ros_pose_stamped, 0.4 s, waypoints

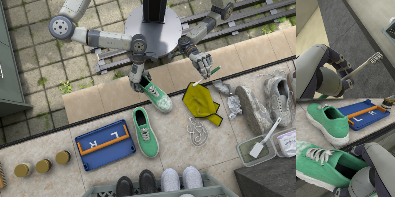R 545 -29 41, 28 42 -86, 83 -55 0, 57, tips 15 13 124, 21 85 126, 4 85 125, -12 83 121, -27 83 109. L 508 254 124, 88 48 -8, -5 -8 -100, 6, tips 15 -34 124, 24 -55 125, 6 -54 124, -10 -43 57, -21 -41 52. Base. Camera 752 -11 1066, -13 0 -99, -5 100 0
right_pose: {position: {x: 0.5449, y: -0.0294, z: 0.0406}, orientation: {x: -0.850, y: -0.457, z: -0.230, w: 0.124}}
right_gripper: {position: 0.0573}
right_thumb: {thumb_x: 0.0149, thumb_y: 0.0126, thumb_z: 0.1245}
right_index: {index_x: 0.0207, index_y: 0.0851, index_z: 0.1256}
right_middle: {middle_x: 0.0038, middle_y: 0.0847, middle_z: 0.1254}
right_ring: {ring_x: -0.0124, ring_y: 0.0829, ring_z: 0.1210}
right_little: {little_x: -0.0270, little_y: 0.0826, little_z: 0.1091}
left_pose: {position: {x: 0.5076, y: 0.2541, z: 0.1238}, orientation: {x: -0.640, y: 0.361, z: -0.360, w: 0.575}}
left_gripper: {position: 0.0059}
left_thumb: {thumb_x: 0.0154, thumb_y: -0.0338, thumb_z: 0.1244}
left_index: {index_x: 0.0243, index_y: -0.0554, index_z: 0.1254}
left_middle: {middle_x: 0.0064, middle_y: -0.0539, middle_z: 0.1238}
left_ring: {ring_x: -0.0098, ring_y: -0.0429, ring_z: 0.0572}
left_little: {little_x: -0.0214, little_y: -0.0411, little_z: 0.0518}
base: {forward: 0.0000, left: 0.0000, turn_left: 0.000}

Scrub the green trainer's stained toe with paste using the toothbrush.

right_pose: {position: {x: 0.5451, y: -0.0293, z: 0.0410}, orientation: {x: -0.852, y: -0.456, z: -0.229, w: 0.121}}
right_gripper: {position: 0.0430}
right_thumb: {thumb_x: 0.0150, thumb_y: 0.0405, thumb_z: 0.1194}
right_index: {index_x: 0.0209, index_y: 0.0707, index_z: 0.1248}
right_middle: {middle_x: 0.0039, middle_y: 0.0756, middle_z: 0.1242}
right_ring: {ring_x: -0.0122, ring_y: 0.0780, ring_z: 0.1205}
right_little: {little_x: -0.0271, little_y: 0.0825, little_z: 0.1091}
left_pose: {position: {x: 0.4943, y: 0.3235, z: 0.1238}, orientation: {x: -0.608, y: 0.387, z: -0.246, w: 0.648}}
left_gripper: {position: 0.0000}
left_thumb: {thumb_x: 0.0170, thumb_y: -0.0439, thumb_z: 0.1215}
left_index: {index_x: 0.0228, index_y: -0.0509, index_z: 0.1237}
left_middle: {middle_x: 0.0057, middle_y: -0.0495, middle_z: 0.1219}
left_ring: {ring_x: -0.0104, ring_y: -0.0424, ring_z: 0.0571}
left_little: {little_x: -0.0219, little_y: -0.0416, little_z: 0.0514}
